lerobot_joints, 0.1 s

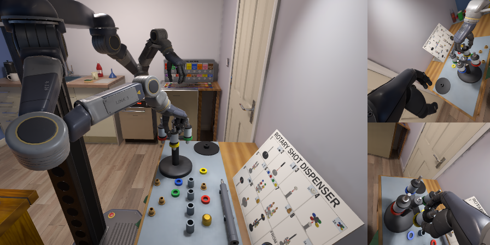R joints 59 56 -98 114 47 -61 13, 423 -89 226, 0 1 -100, 72 69 1, 27, tips 15 26 124, 24 68 126, 6 68 125, -10 43 56, -22 41 51. L joints 64 56 -58 123 67 -95 5, 411 202 373, 0 0 -100, -83 56 0, 44, tips 15 -17 124, 24 -76 125, 6 -76 125, -10 -40 66, -22 -39 59. Torso joints 789. Base. Camera 485 -734 565, -3 91 -42, 100 4 0
{"right_j1.pos": 58.6, "right_j2.pos": 55.6, "right_j3.pos": -97.5, "right_j4.pos": 114.0, "right_j5.pos": 47.4, "right_j6.pos": -60.8, "right_j7.pos": 13.4, "right_grip.pos": 28, "right_thumb_x.pos": 15.0, "right_thumb_y.pos": 25.9, "right_thumb_z.pos": 124.1, "right_index_x.pos": 24.2, "right_index_y.pos": 67.5, "right_index_z.pos": 125.6, "right_middle_x.pos": 5.9, "right_middle_y.pos": 68.4, "right_middle_z.pos": 125.1, "right_ring_x.pos": -10.5, "right_ring_y.pos": 42.6, "right_ring_z.pos": 55.9, "right_little_x.pos": -21.9, "right_little_y.pos": 41.4, "right_little_z.pos": 51.2, "left_j1.pos": 63.9, "left_j2.pos": 56.0, "left_j3.pos": -57.6, "left_j4.pos": 122.5, "left_j5.pos": 67.3, "left_j6.pos": -95.3, "left_j7.pos": 5.0, "left_grip.pos": 45, "left_thumb_x.pos": 15.2, "left_thumb_y.pos": -17.4, "left_thumb_z.pos": 124.3, "left_index_x.pos": 24.0, "left_index_y.pos": -76.1, "left_index_z.pos": 125.4, "left_middle_x.pos": 5.9, "left_middle_y.pos": -75.9, "left_middle_z.pos": 125.1, "left_ring_x.pos": -9.6, "left_ring_y.pos": -39.9, "left_ring_z.pos": 65.7, "left_little_x.pos": -21.6, "left_little_y.pos": -39.2, "left_little_z.pos": 59.1, "t1.pos": 789.0, "forward.pos": 0.0, "left.pos": 0.0, "turn_left.pos": 0.0}

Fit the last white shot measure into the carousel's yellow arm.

{"right_j1.pos": 58.8, "right_j2.pos": 55.1, "right_j3.pos": -98.0, "right_j4.pos": 113.7, "right_j5.pos": 46.9, "right_j6.pos": -60.4, "right_j7.pos": 13.2, "right_grip.pos": 13, "right_thumb_x.pos": 16.9, "right_thumb_y.pos": 45.2, "right_thumb_z.pos": 118.5, "right_index_x.pos": 22.7, "right_index_y.pos": 56.9, "right_index_z.pos": 122.6, "right_middle_x.pos": 6.3, "right_middle_y.pos": 59.8, "right_middle_z.pos": 122.3, "right_ring_x.pos": -10.7, "right_ring_y.pos": 42.9, "right_ring_z.pos": 55.5, "right_little_x.pos": -21.5, "right_little_y.pos": 41.3, "right_little_z.pos": 51.2, "left_j1.pos": 63.9, "left_j2.pos": 56.0, "left_j3.pos": -57.6, "left_j4.pos": 122.5, "left_j5.pos": 67.3, "left_j6.pos": -95.3, "left_j7.pos": 4.9, "left_grip.pos": 45, "left_thumb_x.pos": 15.3, "left_thumb_y.pos": -17.5, "left_thumb_z.pos": 124.3, "left_index_x.pos": 24.0, "left_index_y.pos": -76.2, "left_index_z.pos": 125.3, "left_middle_x.pos": 5.8, "left_middle_y.pos": -75.9, "left_middle_z.pos": 125.0, "left_ring_x.pos": -9.6, "left_ring_y.pos": -39.9, "left_ring_z.pos": 65.9, "left_little_x.pos": -21.1, "left_little_y.pos": -39.0, "left_little_z.pos": 58.3, "t1.pos": 789.1, "forward.pos": 0.1, "left.pos": 0.1, "turn_left.pos": 0.0}
